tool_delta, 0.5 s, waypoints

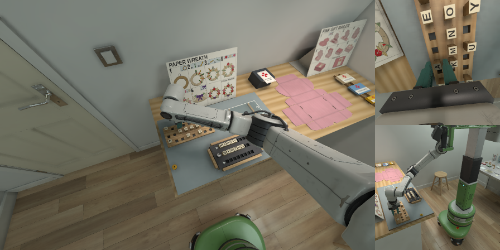R -50 605 345, 1 100 0, 34 -1 -94, 28. Base. Head -20 61. Camera 670, 0 87 49, 100 0 0

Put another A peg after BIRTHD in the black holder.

R501499510500500500500 B500500500 E501500
